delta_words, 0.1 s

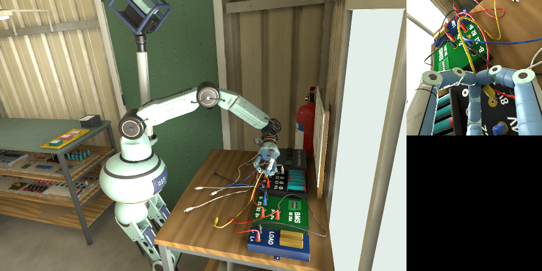R 214 617 997, -26 46 -85, -26 81 52, 0, tips 0 -4 134, 9 6 133, -6 4 135. Base. Camera 711, -4 39 92, 100 9 0

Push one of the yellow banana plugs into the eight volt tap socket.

R away 1 tipaway 0t500507495i494495496m509494493 B500500500
